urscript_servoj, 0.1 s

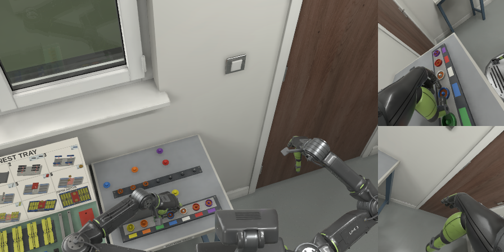R joints 97 63 -60 114 -101 98 -133, 451 -279 1039, 0 0 -100, 100 0 0, 96, tips 15 -12 123, 21 106 124, 4 106 125, -13 107 122, -28 104 102. L joints 108 77 -117 128 100 -45 -22, 357 215 820, 0 0 -100, -42 91 0, 10, tips 18 -28 107, 18 -63 108, 7 -44 66, -10 -41 59, -22 -41 54. Torso joints 292. Base. Camera -444 207 2406, 62 -5 -78, -8 -100 0
servoj([1.6891, 1.0971, -1.0481, 1.9917, -1.7646, 1.7056, -2.3207]) # right
rq_move(0) # right
set_thumb([0.015, -0.012, 0.123]) # right
set_index([0.021, 0.106, 0.124]) # right
set_middle([0.004, 0.106, 0.125]) # right
set_ring([-0.013, 0.107, 0.122]) # right
set_little([-0.028, 0.104, 0.102]) # right
servoj([1.8816, 1.3488, -2.0455, 2.2319, 1.7511, -0.7776, -0.3804]) # left
rq_move(227) # left
set_thumb([0.018, -0.028, 0.107]) # left
set_index([0.018, -0.063, 0.108]) # left
set_middle([0.007, -0.044, 0.066]) # left
set_ring([-0.010, -0.041, 0.059]) # left
set_little([-0.022, -0.041, 0.054]) # left
set_torso([0.292])
set_base([0.000, 0.000, 0.0000])

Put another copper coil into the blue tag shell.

servoj([1.9020, 1.3519, -2.0247, 2.2238, 1.7717, -0.8066, -0.3665]) # left
rq_move(204) # left
set_thumb([0.017, -0.022, 0.106]) # left
set_index([0.017, -0.071, 0.107]) # left
set_middle([0.007, -0.043, 0.070]) # left
set_ring([-0.010, -0.041, 0.061]) # left
set_little([-0.022, -0.040, 0.056]) # left
set_base([0.000, 0.000, -0.0002])
